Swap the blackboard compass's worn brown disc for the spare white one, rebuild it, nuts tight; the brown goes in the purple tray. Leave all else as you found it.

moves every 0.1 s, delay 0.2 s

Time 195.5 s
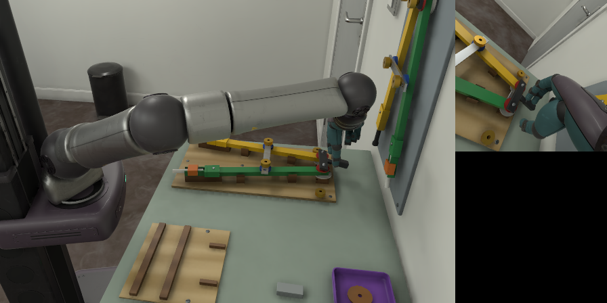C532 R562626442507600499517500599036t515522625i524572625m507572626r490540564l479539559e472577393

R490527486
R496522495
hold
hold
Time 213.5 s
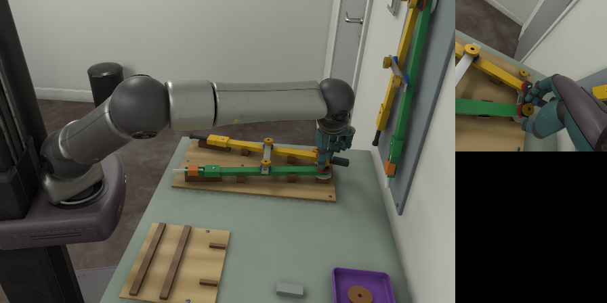C532 R559631446500600499521501598027t515526624i524567625m506567625r490540566l479539560e474576395

Rt500503500i500495500m500495500
Rt500505500i500494500m500495500
Rt500506500i500499500m500501500
Rt500505499i500497499m500498499
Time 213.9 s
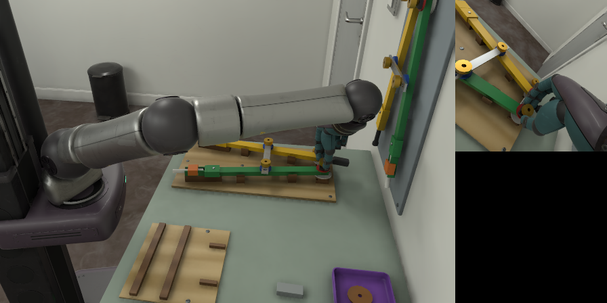C532 R558631446501600500495500600020t515528625i524563626m506563625r490540566l479539560e478580397

Rt501511496i499494497m500495497r500500497l500500498
R499500500t501517494i498490496m499491496l501500497
R499500499r500500497
Rt502516495m499492497r500500497l501501497
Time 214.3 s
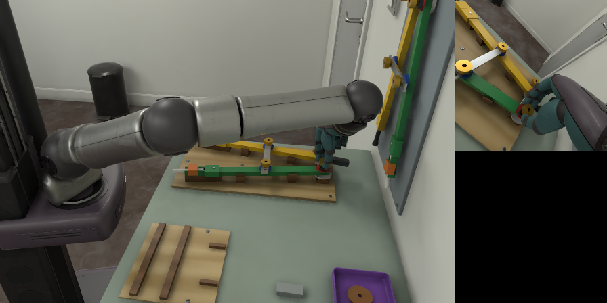C532 R558631446500600500495500600017t515530624i524561625m507562625r490540565l479539559e478581398

Rr500500497
Rm500492497r500500497l500500498
Rr500500497l500500498
hold
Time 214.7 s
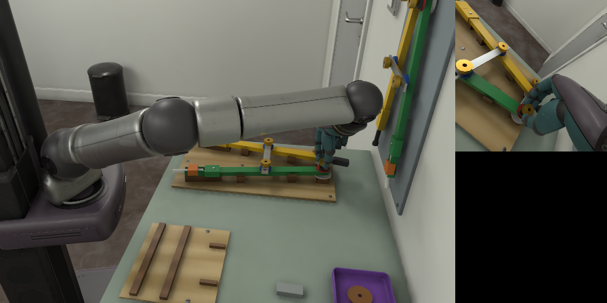C532 R558631446500600500495500600015t515531624i524561625m506561625r490540561l479540555e478581397

Ri499490497r500501497l500501498
R499500499500513500500
R498502498499532500500
R498501498499550500500r499501499l500501499
R498499497500560500500
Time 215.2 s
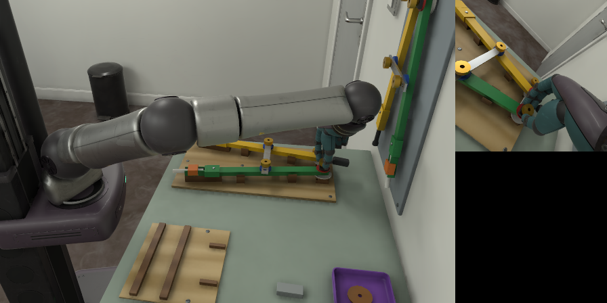C532 R559631446500600500503500600015t515531624i525561625m506561625r490541557l479541552e477580397

R499498497500563500500
R499496498500563500500i497490497r500502499l500501499e460442535
R500496499500558499500e468447550
R500496499500553499500
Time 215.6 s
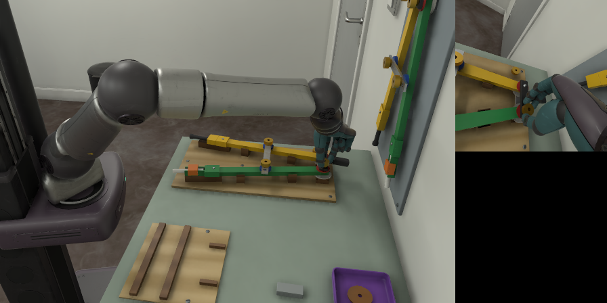C532 R558631446499600499565501576015t515531624i525561625m506561625r490541557l478541552e463564395

R500496499500548498500
R500496499500545499500
R499496500499544499500
R499496500499545499500
